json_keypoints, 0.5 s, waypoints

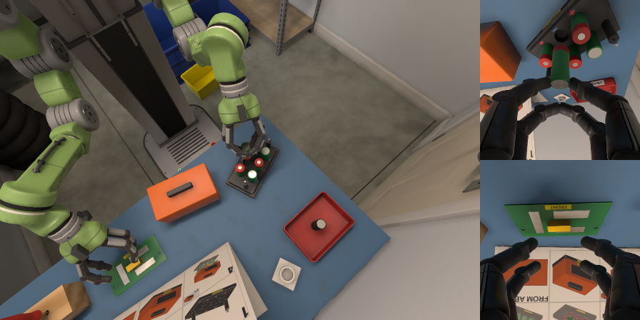R 575 -328 74, 57 -1 -82, 1 100 0, 56, tips 18 -36 146, 18 35 146, -18 36 146, -18 -36 146. L 559 96 146, 51 -22 -83, 37 93 -2, 18, tips 18 17 145, 18 -18 145, -18 -5 140, -18 5 141. Base. Camera 754 -31 675, -32 17 -93, 61 79 -7
{"right": {"points": [505.7, -326.4, 172.4, 574.0, -365.6, 74.2, 575.1, -290.0, 73.9], "thumb": [18.4, -36.1, 146.4], "index": [18.4, 35.4, 146.2], "middle": [-18.4, 35.8, 145.9], "ring": [-18.4, -36.0, 146.2]}, "left": {"points": [498.1, 122.2, 245.7, 566.3, 113.7, 145.4, 551.9, 78.1, 146.0], "thumb": [18.5, 16.7, 145.2], "index": [18.4, -17.7, 145.3], "middle": [-18.4, -5.2, 140.5], "ring": [-18.4, 4.5, 140.8]}, "base": [0.0, 0.0, 0.000]}

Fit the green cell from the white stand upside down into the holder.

{"right": {"points": [504.6, -326.4, 173.0, 573.0, -365.7, 75.0, 574.1, -289.8, 74.7], "thumb": [18.3, -36.3, 146.4], "index": [18.4, 35.6, 146.2], "middle": [-18.4, 36.1, 145.9], "ring": [-18.4, -35.4, 146.0]}, "left": {"points": [498.4, 121.6, 198.0, 564.3, 106.2, 98.3, 555.5, 84.2, 98.6], "thumb": [18.5, -11.3, 130.1], "index": [17.4, 22.2, 120.4], "middle": [-18.4, 19.1, 124.1], "ring": [-18.4, -20.3, 124.0]}, "base": [0.0, 0.1, 0.000]}
